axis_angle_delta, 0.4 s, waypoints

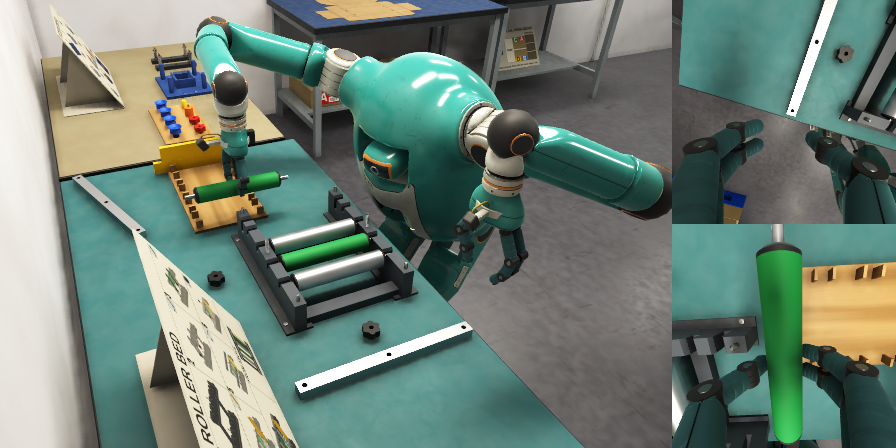R 448 -168 104, 0 0 -100, -26 -97 0, 31, tips 0 -24 144, 12 24 146, -12 24 146. L 344 437 191, 1 0 -100, 0 -100 0, 46, tips 0 33 146, 12 -30 147, -12 -30 147. Base. Camera 1018 825 765, -55 -62 -56, -76 65 2

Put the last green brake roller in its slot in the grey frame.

right position: -3.5 8.2 2.0; rotation: -0.24 0.16 0.96 0.7; gripper: 1.7; thumb: 0.0 2.9 -1.4; index: 0.0 -2.4 -0.9; middle: 0.0 -2.4 -0.9
left position: 0.0 0.0 -0.1; rotation: -0.24 0.97 0.04 0.5; thumb: 0.0 0.0 0.0; index: 0.0 -0.1 0.0; middle: 0.0 -0.1 0.0
base: 0.1 0.0 0.0
